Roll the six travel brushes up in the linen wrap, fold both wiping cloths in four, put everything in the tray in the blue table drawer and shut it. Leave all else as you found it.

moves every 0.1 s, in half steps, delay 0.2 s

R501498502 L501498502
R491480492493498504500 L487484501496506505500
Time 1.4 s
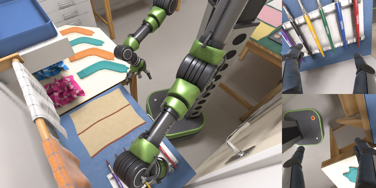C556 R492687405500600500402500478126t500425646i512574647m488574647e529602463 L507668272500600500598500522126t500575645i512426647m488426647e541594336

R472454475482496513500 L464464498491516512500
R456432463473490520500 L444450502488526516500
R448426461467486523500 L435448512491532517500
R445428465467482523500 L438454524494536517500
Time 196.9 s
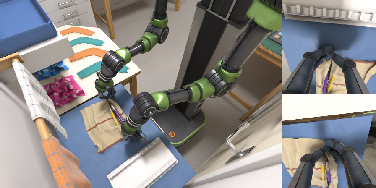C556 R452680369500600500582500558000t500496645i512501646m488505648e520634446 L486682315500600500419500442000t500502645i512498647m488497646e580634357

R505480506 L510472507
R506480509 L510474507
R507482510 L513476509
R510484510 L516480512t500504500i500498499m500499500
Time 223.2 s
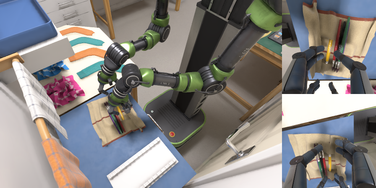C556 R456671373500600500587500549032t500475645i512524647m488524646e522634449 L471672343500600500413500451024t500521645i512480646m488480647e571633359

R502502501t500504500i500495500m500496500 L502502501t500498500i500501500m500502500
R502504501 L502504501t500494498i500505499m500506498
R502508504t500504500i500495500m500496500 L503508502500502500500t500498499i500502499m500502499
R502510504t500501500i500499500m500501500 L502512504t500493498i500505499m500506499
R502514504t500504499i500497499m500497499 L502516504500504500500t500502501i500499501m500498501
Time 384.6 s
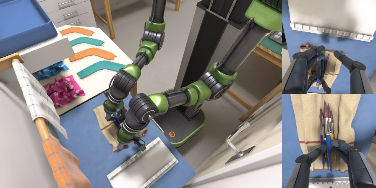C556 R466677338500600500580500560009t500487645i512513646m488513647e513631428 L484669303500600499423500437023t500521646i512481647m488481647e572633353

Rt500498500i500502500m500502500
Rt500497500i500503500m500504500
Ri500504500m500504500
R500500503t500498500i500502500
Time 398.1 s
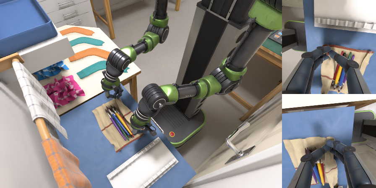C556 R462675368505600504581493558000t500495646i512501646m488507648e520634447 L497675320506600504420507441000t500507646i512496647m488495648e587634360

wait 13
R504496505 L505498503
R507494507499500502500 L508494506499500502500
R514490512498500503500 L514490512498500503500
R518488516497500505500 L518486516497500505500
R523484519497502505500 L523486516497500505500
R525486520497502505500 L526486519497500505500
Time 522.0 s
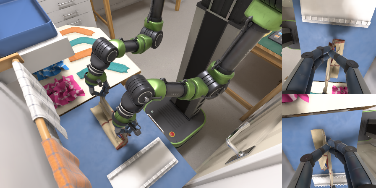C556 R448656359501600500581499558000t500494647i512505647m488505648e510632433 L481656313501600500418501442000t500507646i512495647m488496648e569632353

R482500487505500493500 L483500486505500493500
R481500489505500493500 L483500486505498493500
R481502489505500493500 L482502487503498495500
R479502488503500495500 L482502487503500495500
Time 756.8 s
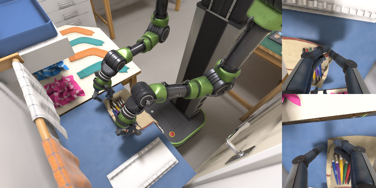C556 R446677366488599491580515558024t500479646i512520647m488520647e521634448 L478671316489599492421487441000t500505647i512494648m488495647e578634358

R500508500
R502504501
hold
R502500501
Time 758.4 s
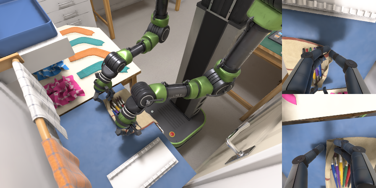C556 R447680366488599492580514558024t500479646i512520647m488520647e521634448 L478671316489599492421487441000t500505647i512494648m488495647e578634358

R504478498 L504492501
R507480493 L506492499
R511486488 L506492499
R514490483
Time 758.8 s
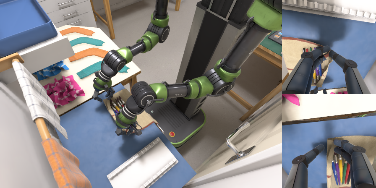C556 R447677366488599491580515558024t500479646i512520647m488520647e521634448 L478671316489599492421487441000t500505647i512494648m488495647e579634358

R517494483 L504494501
R517496483
R518496481 L504496501
R518496481 L504496501
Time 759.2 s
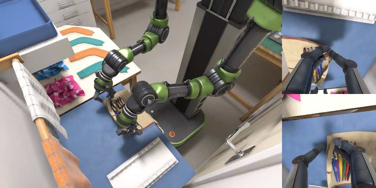C556 R449675363488599491580515558024t500479646i512520647m488520647e520634447 L479670316489599492421487441000t500505647i512494648m488495647e579634358

R517496483 L504496501
R514498483 L504496501
R512498486
R510498490
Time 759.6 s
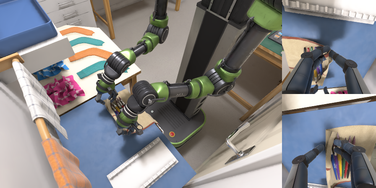C556 R452674360488599492580514558024t500479646i512520647m488520647e520634446 L479669316489599492421487441000t500505647i512494648m488495647e579634358

L502498501
hold
hold
hold
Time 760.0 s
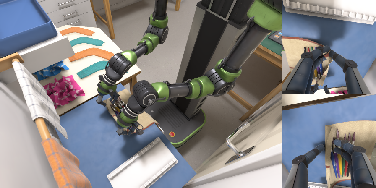C556 R453674357488599492580514558024t500479646i512520647m488520647e519634445 L479669316489599492421487441000t500505647i512494648m488495647e580634358

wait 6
R502500501501500498500
R501504498
R500508497502500497500
R500512497503500495500
R498512499505500493500
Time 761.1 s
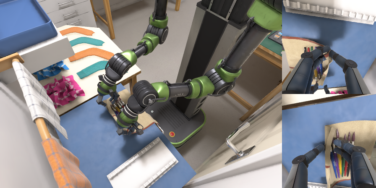C556 R454674357489599492580514558024t500479646i512520647m488520647e519634445 L479669316489599492421487441000t500505647i512494648m488495647e580634358

R498514499506500492500
R500514497506500492500
R500514497505500493500
R501512498503500495500
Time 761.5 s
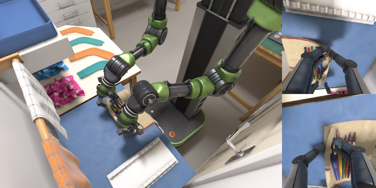C556 R453677357493600495581509558024t500479646i512520647m488520647e518634442 L479669316489599492421487441000t500505647i512494648m488495647e580634358

R500508500502500497500
hold
hold
hold
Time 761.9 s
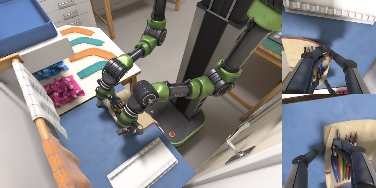C556 R453680356496600497581504558024t500479646i512520647m488520647e516634440 L479669316489599492421487441000t500505647i512494648m488495647e580634358

Rt500503500i500497500m500497500
Rt500506500i500494500m500494500
hold
Rt500506500i500494500m500494500
Rt500506500i500494500m500494500
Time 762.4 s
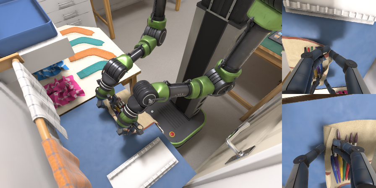C556 R453680356497600498581504558017t500483646i512517647m488517647e516633440 L479669316489599492421487441000t500505647i512494648m488495647e580634358

Rt500506500i500494500m500494500
Rt500506500i500494500m500494500
Rt500506500i500494500m500494500
Rt500506500i500494500m500494500
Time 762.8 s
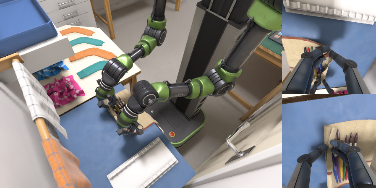C556 R453680356497600498581504558002t500490646i512510647m488509647e516633440 L479669316489599492421487441000t500505647i512494648m488495647e580634358

Rt500506499i500494499m500494499
Rt500505499i500494499m500493499
Rt500506497i500496498m500494497
Rt500510495i500493497m500491496
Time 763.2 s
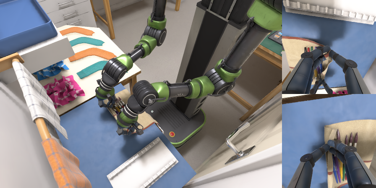C556 R453680356497600498581504558000t500494647i512504647m488507648e516633440 L479669316489599492421487441000t500505647i512494648m488495647e580634358

Rt500514493i500491495m500488494
Ri500491496
hold
hold
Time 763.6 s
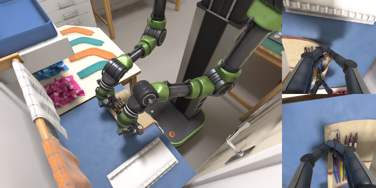C556 R453680356497600498581504558000t500495646i512502646m488506648e516633440 L479669316489599492421487441000t500505647i512494648m488495647e580634358

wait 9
R500496500 L500498500
R498496499 L498500499
R495492497499500502500 L497502498
R493492495498500503500 L495502497
R492488494497500505500 L495502497
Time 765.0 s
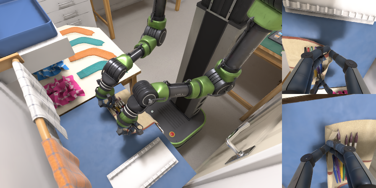C556 R453679356497600498581504558000t500495646i512502646m488506648e516633440 L479669316489599492421487441000t500505647i512494648m488495647e579634358

R490488493497500505500 L493504495
R490488493497500505500 L492504497500502500500
R490488493 L492504497
R490488493497500505500 L495504497
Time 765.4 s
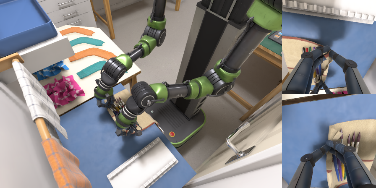C556 R451678355494600496581507558000t500496646i512502646m488506648e515633439 L478670315489599492420487441000t500505647i512494648m488495647e578634357

R490488493 L495504497
R490488493497500505500 L493504495
R490488493497500505500 L492504497
R490488493497500505500 L492504497499502502500
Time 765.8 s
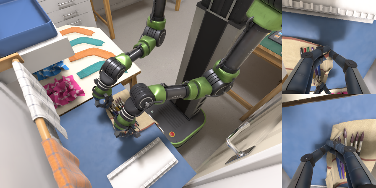C556 R449676353492600494581510558000t500496645i512502646m488506648e515633439 L477671314489599492420487441000t500505647i512494648m488495647e577634357

R490490493 L494504498
R493492495498500503500 L495502497
R497494498
Rt500498500i500502500m500501500 L498500499
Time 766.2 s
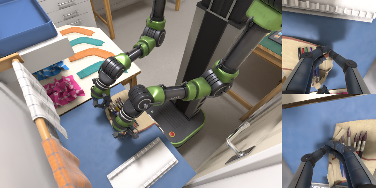C556 R447674352489599492580513558000t500497645i512502646m488503646e514633438 L475672313489599492420486442000t500505647i512494648m488495647e576633356

R500496500
Ri500501500
Rt500504498i500497498m500497498
Rt500502499i500498499m500498499
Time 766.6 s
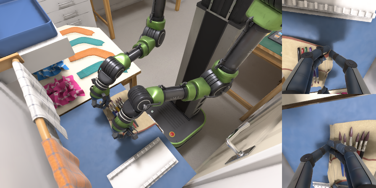C556 R446673351489599492580514558000t500495645i512504647m488504647e514633437 L474672313489599492420486442000t500505647i512494648m488495647e575633356

Rm500498499
hold
Rt500502499
hold
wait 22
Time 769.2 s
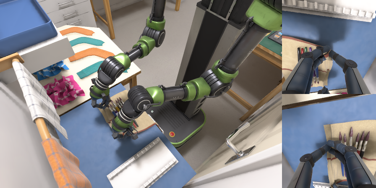C556 R446673351489599492580514558000t500495645i512503646m488504646e514633437 L474672313489599492420486442000t500505647i512494648m488495647e575633356

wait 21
R501500498500500497500 L502498501
R501498496502500494500t500499500i500501500m500501500
R500498490506500487500t500493500i500507500m500507500 L503496502502500501500
R500498486510500483500t500488500i500512500m500511500
R499496480509500480500t500488501i500512501m500511501 L504496501503500502500
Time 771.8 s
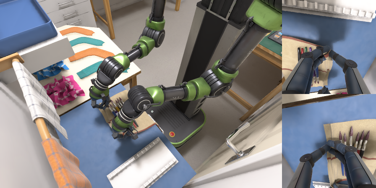C556 R446673351491599492581512558000t500495645i512504646m488505646e514633437 L474672313489599492420486442000t500505647i512494648m488495647e575633356

R501496478511498478500
R501496478512498476500m500504500 L503496502503500502500
R501498478512498476500t500499500
R501498478512500476500 L503496502503500502500
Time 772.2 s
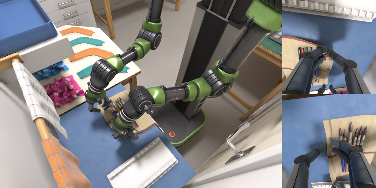C556 R446673347504600499581497559016t500483646i512516647m488515647e508631429 L475672313488599494420486442000t500505647i512494648m488495647e576633356

R499498480512500476500 L502496501
R499496480512500476500 L502496501503500502500
R501498478512498476500 L503496502
R502500477511498478500 L503494502503500502500
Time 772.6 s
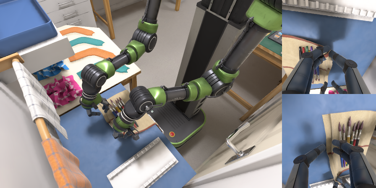C556 R447673343520598508579479558017t500482645i512517647m488517647e499626418 L475671313486599496420486442000t500505647i512494648m488495647e576634356

R505504476511498478500 L503494502503500502500
R506510477509500480500 L504494501503500502500
R508516479507500483500 L504494501505500503500
R511522481 L505494503505500503500
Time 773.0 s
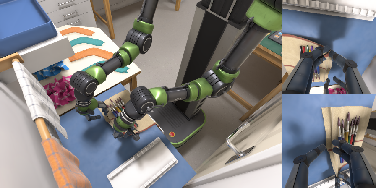C556 R447674339532594514575466557017t500482645i512517647m488517647e494622412 L475671314485599498420487441000t500505647i512494648m488495647e577634356

R513524485 L505494503505500503500
R514524488 L505494503503500502500
R513522492 L503494502503500502500
R510518493
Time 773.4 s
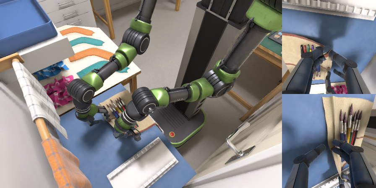C556 R449678336538591517572460556017t500482645i512517647m488517647e491618407 L476670314483599500420487441000t500505647i512494648m488495647e578634357

R506514495 L502496501502500501500
hold
R503502500
hold
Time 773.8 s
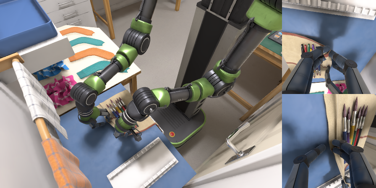C556 R451681334538591517572460556017t500482645i512517647m488517647e492617406 L476669314482598502420487441000t500505647i512494648m488495647e578634357

hold
hold
hold
hold
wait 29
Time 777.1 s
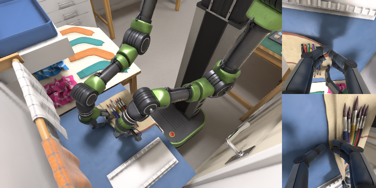C556 R451681334538591517572460556017t500482645i512517647m488517647e492617406 L476669314482598502420487441000t500505647i512494648m488495647e578634357

hold
Ri500504500m500505500
hold
Ri500504500m500505500
Ri500505500m500506500
Ri500505500m500506500
Ri500505500m500506500
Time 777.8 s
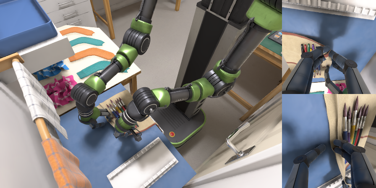C556 R451681334538591517572460556022t500482645i512520647m488521647e492617406 L476669314482598502420487441000t500505647i512494648m488495647e578634357

Ri500505500m500506500
Ri500505500m500506500
Ri500505500m500506500
Ri500506500m500506500
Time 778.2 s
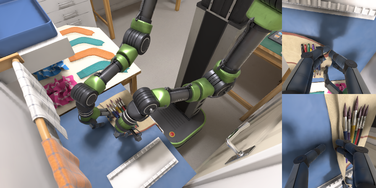C556 R451681334538591517572460556028t500482645i512526647m488529647e492617406 L476669314482598502420487441000t500505647i512494648m488495647e578634357

Ri500506500m500506500
Ri500506500m500505500
Ri500506500
hold
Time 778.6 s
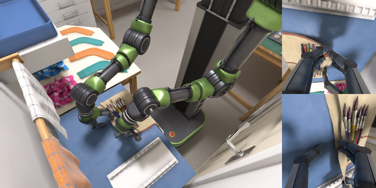C556 R451681334538591517572460556035t500482645i512533647m488535647e492617406 L476669314482598502420487441000t500505647i512494648m488495647e578634357

hold
R503498502
R507500505
R510500507
R510500510
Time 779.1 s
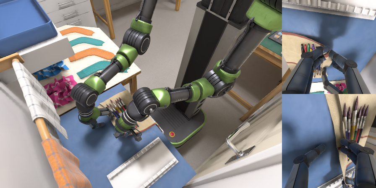C556 R451681334538591517572460556038t500482645i512537647m488537647e492617406 L476669314482598502420487441000t500505647i512494648m488495647e578634357

R510498510
R511498508
R511498508
R513498509
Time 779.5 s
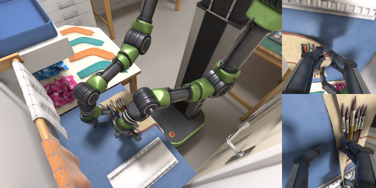C556 R452681335537591517573460556038t500482645i512538647m488537647e493619407 L476669314482598502420487441000t500505647i512494648m488495647e578634357

R513500509
R513500509
R511498508
R509498509
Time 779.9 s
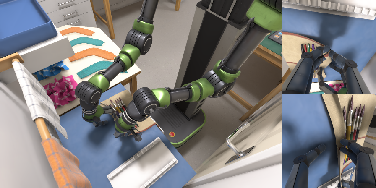C556 R455681337537591517573460556038t500482645i512538647m488537647e495621409 L476669314482598502420487441000t500505647i512494648m488495647e578634357

R507500507
hold
R503498502
hold
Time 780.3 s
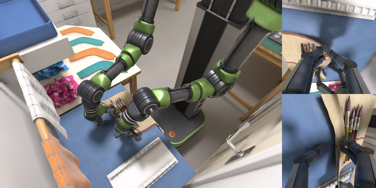C556 R456681338537591517573460556038t500482645i512538647m488537647e496621410 L476669314482598502420487441000t500505647i512494648m488495647e578634357

hold
hold
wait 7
R500494503
R500488503
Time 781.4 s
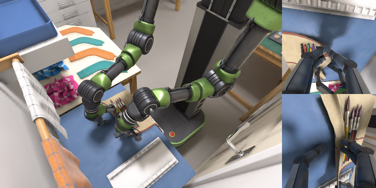C556 R456681338538591517572460556038t500482645i512538647m488537647e496621411 L476669314482598502420487441000t500505647i512494648m488495647e578634357

R498478503
R498470503
R494466505
R489468512500500503500
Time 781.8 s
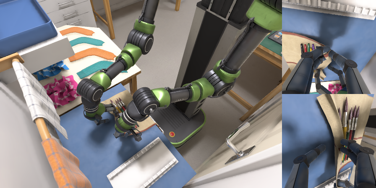C556 R456679338538591517572460556038t500482645i512538647m488537647e496622411 L476669314482598502420487441000t500505647i512494648m488495647e578634357

R485476521499500504500
R482484529500500507500
R480490532499500509500
R478494534499500509500
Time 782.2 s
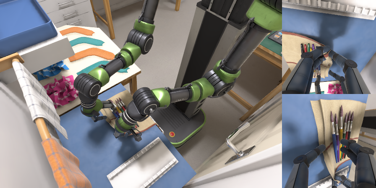C556 R453674340536592516573462556038t500482645i512538647m488537647e496622412 L476669314482598502420487441000t500505647i512494648m488495647e578634357

R478494534499500509500
R478496534499500509500
R480494532500500510500
R478494534500500510500
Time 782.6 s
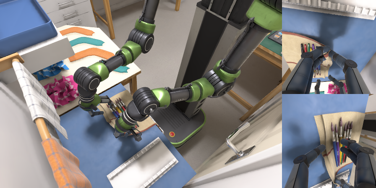C556 R449673347530594515576467556038t500482645i512538647m488537647e497625417 L476669314482598502420487441000t500505647i512494648m488495647e578634357

R478494534499500509500
R478496534499500509500
R480496532499500509500
R481496530499500509500
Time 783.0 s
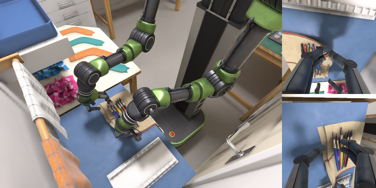C556 R445672352525596515577471557038t500482645i512538647m488537647e498626420 L476669314482598502420487441000t500505647i512494648m488495647e578634357

R485496524500500507500
R491496516499500504500
R496498509
R499498504499500502500
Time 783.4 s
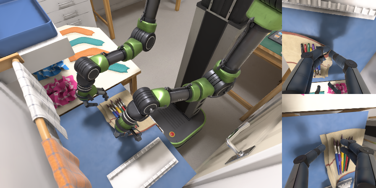C556 R441672357520597514579475557038t500482645i512538647m488537647e499627423 L476669314482598502420487441000t500505647i512494648m488495647e578634357

hold
hold
Rt500498500i500497500m500498500
Ri500489500m500489500
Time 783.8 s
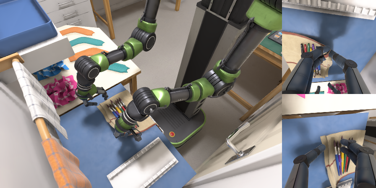C556 R441672357520597514579476557038t500482645i512538647m488537647e500628424 L476669314482598502420487441000t500505647i512494648m488495647e578634357

Ri500488500m500488500
Ri500487499m500488500
Rm500492500
Rt500503499i500498499m500499499
Rt500499500i500499500m500498500
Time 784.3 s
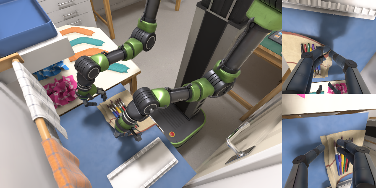C556 R441672357520597514579476557029t500481645i512527647m488527647e500628424 L476669314482598502420487441000t500505647i512494648m488495647e578634357

Rt500501500
Rt500504498i500496499m500495499
Rt500509497i500493498m500493498
Rt500498500i500499500m500499500
Rt500497502m500501501
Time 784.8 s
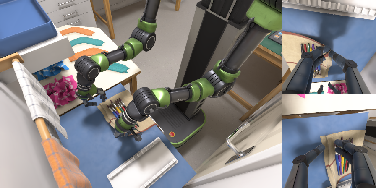C556 R441672357520597514579476557023t500482645i512522646m488522646e500628424 L476669314482598502420487441000t500505647i512494648m488495647e578634357

Rt500500501i500499500m500498500
Rt500498501i500501501m500501501
Rt500497501i500498501m500499501
Rt500496501m500500501
hold
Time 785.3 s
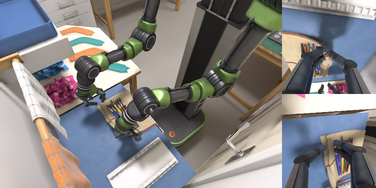C556 R441672357520597514579476557018t500484645i512520646m488519646e500628424 L476669314482598502420487441000t500505647i512494648m488495647e578634357

hold
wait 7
R500500503499500502500
R502504504497500505500
R503510507493500510500
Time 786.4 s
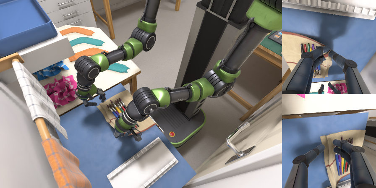C556 R441672357520597514579476557022t500480646i512518647m488519647e500628424 L476669314482598502420487441000t500505647i512494648m488495647e578634357

R503514507491500513500
R504518508490502515500
R504520508488502516500
R504522508488500516500
